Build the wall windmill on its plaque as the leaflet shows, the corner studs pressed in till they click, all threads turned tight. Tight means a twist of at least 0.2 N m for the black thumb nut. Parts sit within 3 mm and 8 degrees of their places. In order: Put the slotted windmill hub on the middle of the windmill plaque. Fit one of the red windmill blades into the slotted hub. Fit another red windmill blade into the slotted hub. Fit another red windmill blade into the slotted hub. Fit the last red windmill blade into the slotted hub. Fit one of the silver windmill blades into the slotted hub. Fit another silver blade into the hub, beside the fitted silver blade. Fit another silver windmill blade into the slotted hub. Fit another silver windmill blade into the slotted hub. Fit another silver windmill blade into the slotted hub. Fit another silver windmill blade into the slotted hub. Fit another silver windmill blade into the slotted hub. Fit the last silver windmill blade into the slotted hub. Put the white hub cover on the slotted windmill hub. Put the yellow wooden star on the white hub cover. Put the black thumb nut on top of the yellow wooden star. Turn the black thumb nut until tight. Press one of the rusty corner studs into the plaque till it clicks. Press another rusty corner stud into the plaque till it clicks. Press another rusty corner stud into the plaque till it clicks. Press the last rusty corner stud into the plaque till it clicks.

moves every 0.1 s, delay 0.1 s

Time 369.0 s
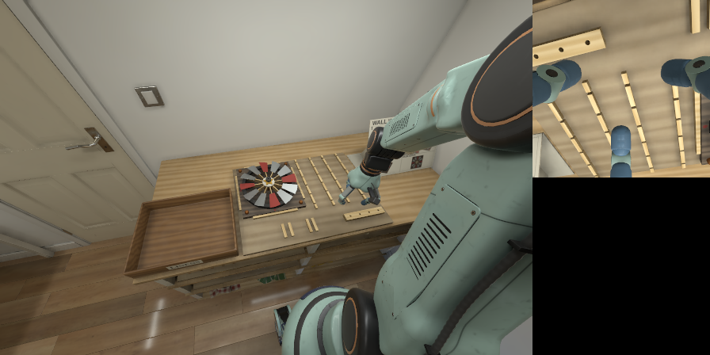C550 R579633340502600500416501554067t500459643i536521644m464521644e557510281 E488550

hold
hold
hold
hold
hold
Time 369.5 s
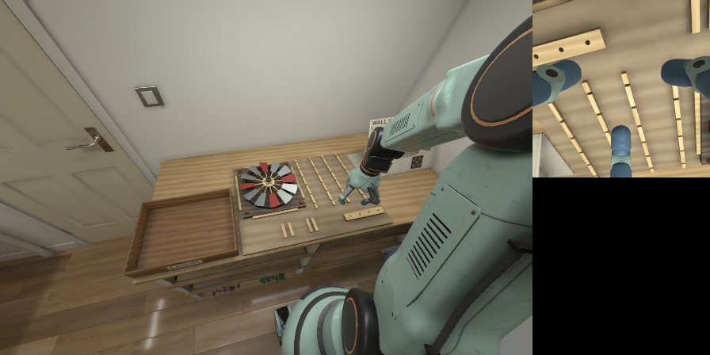C550 R579633340502600500416501554067t500459643i536521644m464521644e557510281 E488550

done
